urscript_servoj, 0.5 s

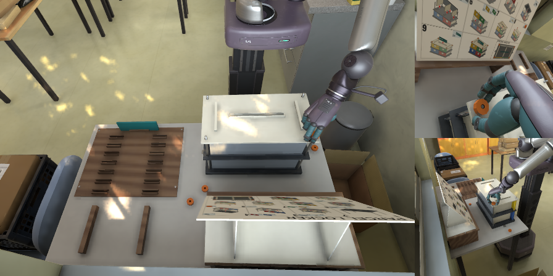R joints -88 71 -53 113 39 23 67, 413 187 254, -1 0 -100, 70 -71 -1, 32, tips 15 23 125, 24 70 126, 6 70 125, -10 40 65, -22 40 58. Torso joints 929. Base. Camera 887 -115 917, -57 -7 -82, -3 100 -6
servoj([-1.5368, 1.2437, -0.9242, 1.9785, 0.6798, 0.4039, 1.1631])
rq_move(170)
set_thumb([0.015, 0.023, 0.125])
set_index([0.024, 0.070, 0.126])
set_middle([0.006, 0.070, 0.125])
set_ring([-0.010, 0.040, 0.065])
set_little([-0.022, 0.040, 0.058])
set_torso([0.929])
set_base([0.000, 0.000, 0.0000])

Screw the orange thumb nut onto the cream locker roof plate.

servoj([-0.8666, 0.8963, -0.4103, 2.2329, -0.2324, -0.5889, 0.5527])
set_thumb([0.015, 0.024, 0.125])
set_middle([0.007, 0.070, 0.125])
set_little([-0.021, 0.039, 0.060])
set_torso([0.928])
set_base([0.000, 0.000, 0.0001])
